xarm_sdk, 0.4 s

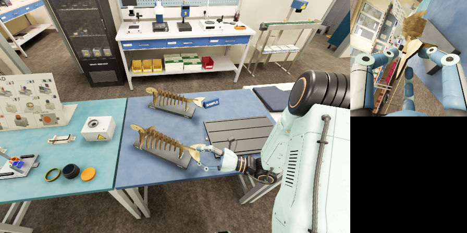R 354 50 95, 47 88 -7, -5 -6 -100, 39, tips 0 -28 147, 24 14 147, -23 14 146. Base. Camera 52 199 662, 68 -10 -73, -14 -99 0
arm.set_servo_cartesian([353.7, 49.8, 95.1, -94.3, 0.8, -28.2])
arm.set_gripper_position(236)
arm.move_thumb(0.0, -28.3, 147.0)
arm.move_index(23.9, 13.8, 146.5)
arm.move_middle(-23.4, 14.2, 146.3)
base.move(0.0, 0.0, 0.0)

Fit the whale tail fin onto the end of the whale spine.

arm.set_servo_cartesian([345.0, 33.4, 97.1, -94.3, 0.8, -28.2])
arm.set_gripper_position(237)
arm.move_thumb(0.0, -28.8, 146.4)
arm.move_index(23.5, 14.4, 146.7)
arm.move_middle(-24.2, 14.1, 146.3)
base.move(-0.2, 0.0, 0.0)
